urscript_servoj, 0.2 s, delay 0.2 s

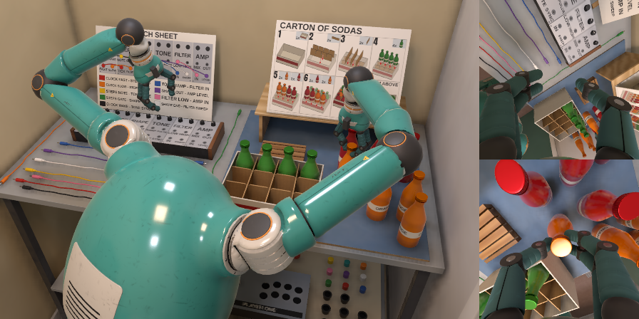R joints 131 54 -91 80 -73 86 -37, 591 -123 166, 9 0 -100, 0 -100 0, 13, tips 0 -15 144, 12 16 146, -12 15 145. L joints 144 124 -69 136 -57 106 46, 293 353 278, 28 -2 -96, 96 -4 28, 49, tips 0 34 145, 12 -32 147, -12 -33 146. Torso joints 392. Base. Camera -357 -602 955, 55 54 -63, 69 -72 -2
servoj([2.2885, 0.9465, -1.5842, 1.4034, -1.2725, 1.4986, -0.6523]) # right
rq_move(228) # right
set_thumb([0.000, -0.015, 0.144]) # right
set_index([0.012, 0.016, 0.146]) # right
set_middle([-0.012, 0.015, 0.145]) # right
servoj([2.5175, 2.1729, -1.2075, 2.3693, -0.9886, 1.8472, 0.8008]) # left
rq_move(155) # left
set_thumb([0.000, 0.034, 0.145]) # left
set_index([0.012, -0.032, 0.147]) # left
set_middle([-0.012, -0.033, 0.146]) # left
set_torso([0.392])
set_base([0.000, 0.000, 0.0000])

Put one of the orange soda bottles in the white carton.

servoj([2.3760, 0.9304, -1.5394, 1.3039, -1.2249, 1.6271, -0.6962]) # right
rq_move(255) # right
set_thumb([0.000, 0.009, 0.131]) # right
set_index([0.012, -0.005, 0.137]) # right
set_middle([-0.012, -0.004, 0.137]) # right
servoj([2.5178, 2.1746, -1.2075, 2.3700, -0.9883, 1.8474, 0.7999]) # left
set_index([0.012, -0.033, 0.146]) # left
